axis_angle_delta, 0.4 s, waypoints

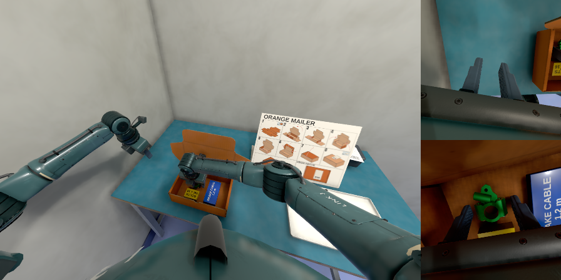R 476 68 22, 20 -5 -98, -28 -96 0, 62. L 530 281 173, 25 -7 -97, -51 -86 -6, 28. Base. Head 0 42. Camera 113 0 629, 74 0 -67, 0 -100 0

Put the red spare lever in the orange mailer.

right position: -1.3 -3.3 9.5; rotation: 0.03 -0.05 1.00 6.4; gripper: 3.4
left position: 0.0 0.0 0.0
base: 0.0 0.0 0.0
head: 0.2 0.0
